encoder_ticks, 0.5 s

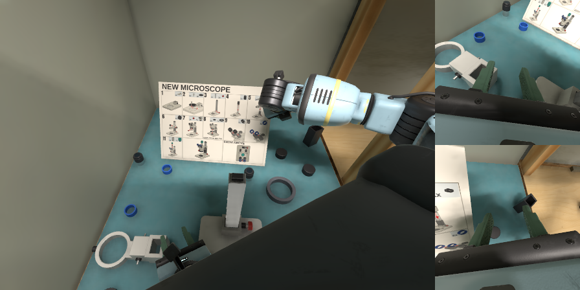R joints 81 59 -78 95 32 -94 59, 534 -510 203, 28 -67 -69, -46 -72 51, 53. L joints 22 8 -73 113 -50 -88 64, 342 -15 99, 88 4 -48, 0 -100 -8, 46. Torso joints 485. Base. Head -26 47. Camera 127 -35 647, 61 -30 -73, -44 -90 0
2972,2723,1165,3132,2414,979,2721,53,2303,2138,1216,3331,1480,1043,2778,46,485,0,0,2048,1752,2582

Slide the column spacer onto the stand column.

2915,2771,1159,3028,2409,1104,2816,53,2305,2138,1217,3335,1479,1042,2775,46,484,0,0,2048,1753,2582
